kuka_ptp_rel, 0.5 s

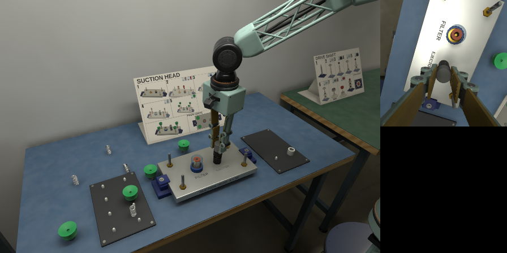R joints 35 37 86 0 57 136, 727 -480 133, 0 0 -100, 16 -99 0, 30. Torso joints 24. Base. Camera 1161 93 707, -39 -72 -57, -88 47 1

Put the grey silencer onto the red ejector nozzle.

PTP_REL {A1 -0.10, A2 -0.22, A3 0.43, A4 -0.26, A5 -0.53, A6 26.65}
GRIP(42.5)
